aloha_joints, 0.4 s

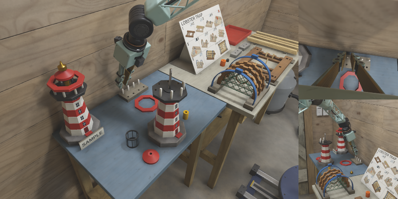R joints -32 66 61 -21 35 -132, 1019 541 89, 39 0 -92, 0 -100 0, 22. Torso joints 179. Camera 375 1061 664, 52 -57 -64, -74 -67 0
[-0.563, 1.156, 1.063, -0.370, 0.613, -2.312, 0.12, 0.179]

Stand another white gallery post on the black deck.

[-0.564, 1.165, 1.062, -0.375, 0.606, -2.305, 0.12, 0.179]
